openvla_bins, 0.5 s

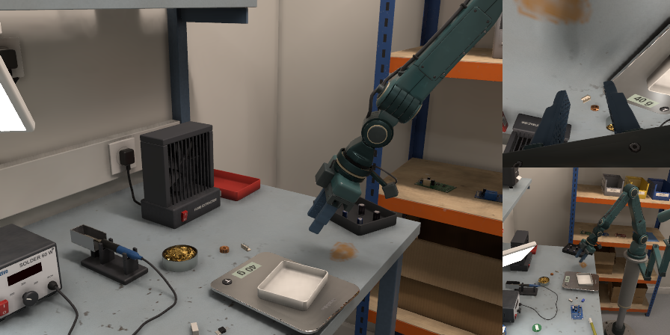R 126 101 971, -44 77 46, -5 50 -87, 40. Camera 491, 0 -95 -32

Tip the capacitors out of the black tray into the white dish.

161 116 184 129 207 197 44
